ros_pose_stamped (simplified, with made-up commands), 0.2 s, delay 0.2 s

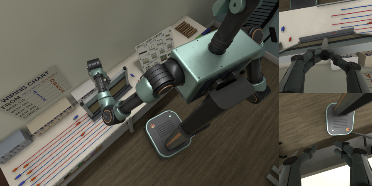R 130 -256 134, -5 4 -100, 2 100 4, 45, tips 0 -31 145, 12 30 146, -12 30 146. L 420 426 292, 0 -2 -100, -8 100 -2, 17, tips 0 17 145, 12 -17 147, -12 -17 146. Base. Camera -177 459 1271, 39 -21 -90, -47 -88 0
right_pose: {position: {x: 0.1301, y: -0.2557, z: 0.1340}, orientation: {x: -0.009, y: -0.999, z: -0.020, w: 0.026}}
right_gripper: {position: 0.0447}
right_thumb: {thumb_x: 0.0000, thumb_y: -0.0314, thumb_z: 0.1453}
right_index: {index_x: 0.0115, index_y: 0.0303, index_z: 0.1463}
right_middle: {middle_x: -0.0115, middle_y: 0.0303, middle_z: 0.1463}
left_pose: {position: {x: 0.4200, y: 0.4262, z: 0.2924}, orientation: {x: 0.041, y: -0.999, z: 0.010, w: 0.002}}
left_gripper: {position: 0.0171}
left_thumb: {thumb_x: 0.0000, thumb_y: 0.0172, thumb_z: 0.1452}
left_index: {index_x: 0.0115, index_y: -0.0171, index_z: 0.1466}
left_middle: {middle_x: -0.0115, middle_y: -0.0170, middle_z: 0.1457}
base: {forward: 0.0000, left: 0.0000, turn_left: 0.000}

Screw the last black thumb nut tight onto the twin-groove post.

right_pose: {position: {x: 0.1302, y: -0.2560, z: 0.1339}, orientation: {x: -0.009, y: -0.999, z: -0.020, w: 0.026}}
right_gripper: {position: 0.0449}
right_thumb: {thumb_x: 0.0000, thumb_y: -0.0317, thumb_z: 0.1453}
right_index: {index_x: 0.0115, index_y: 0.0306, index_z: 0.1463}
right_middle: {middle_x: -0.0115, middle_y: 0.0306, middle_z: 0.1463}
left_pose: {position: {x: 0.4215, y: 0.4248, z: 0.2926}, orientation: {x: -0.405, y: -0.914, z: 0.010, w: 0.007}}
left_gripper: {position: 0.0020}
left_thumb: {thumb_x: 0.0000, thumb_y: 0.0110, thumb_z: 0.1430}
left_index: {index_x: 0.0115, index_y: -0.0126, index_z: 0.1453}
left_middle: {middle_x: -0.0115, middle_y: -0.0145, middle_z: 0.1449}
base: {forward: -0.0001, left: 0.0000, turn_left: 0.000}
